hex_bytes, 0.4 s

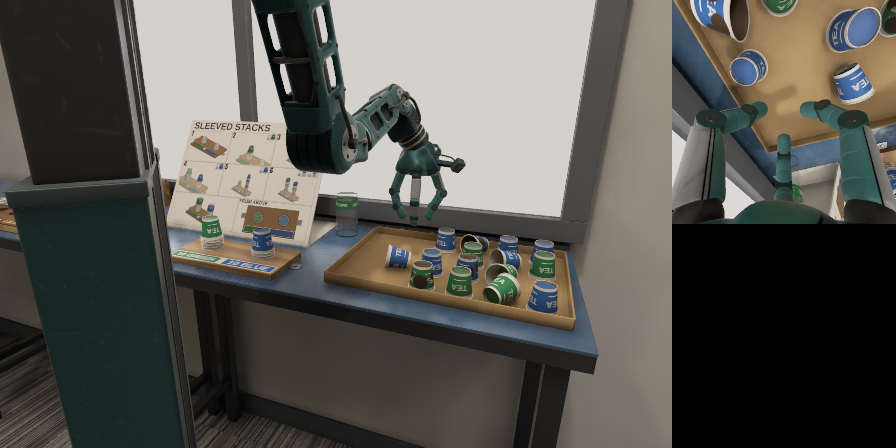R 171 271 888, 0 100 0, -96 0 -28, 46, tips 0 -31 152, 26 15 152, -27 16 153. Base. Camera 356, 0 31 95, 100 1 0

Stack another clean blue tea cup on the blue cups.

8CD51C8757EF80596BB07800800800800800800800800800800800800
